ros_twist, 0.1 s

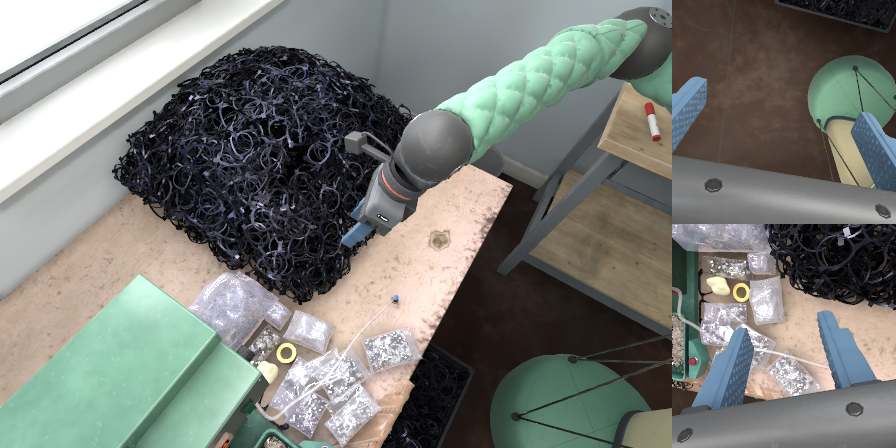R 851 259 324, 33 27 -90, 30 -94 -17, 50. L 425 537 410, 0 0 -100, 0 -100 0, 110. Camera 710 558 873, 26 -45 -86, -83 -56 4

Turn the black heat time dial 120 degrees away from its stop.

right_twist: {linear: {x: 0.027, y: 0.145, z: -0.049}, angular: {x: 0.29, y: -0.58, z: 0.37}}
right_gripper: {position: 0.050}
left_twist: {linear: {x: 0.000, y: 0.000, z: 0.000}, angular: {x: 0.00, y: 0.00, z: 0.00}}
left_gripper: {position: 0.110}
